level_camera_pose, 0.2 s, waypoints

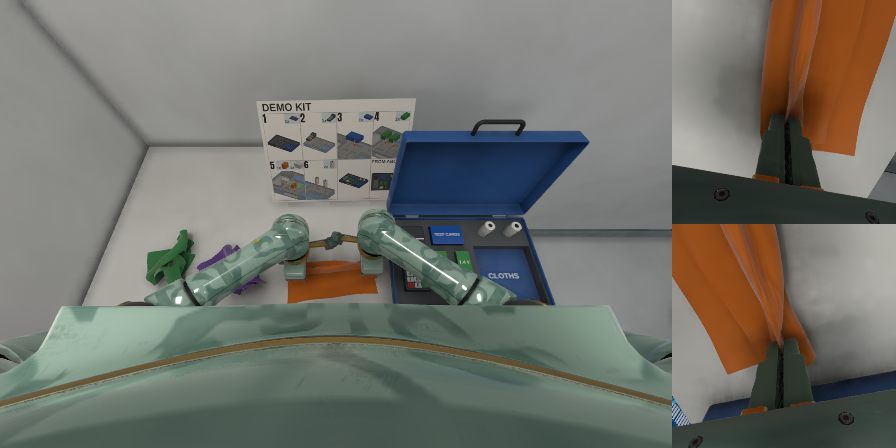R 84 693 230, 1 100 0, 0 0 100, 2. L -95 694 217, -1 100 0, 0 0 -100, 2. Base. Head 0 63. Camera 734, 0 89 45, 100 0 0
R521673308501600500500500600002 L476673304499600500500500400002 B500500500 E500500

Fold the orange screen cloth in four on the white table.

R521676310501600500501500600004 L476676308499600499500499400000 E498498
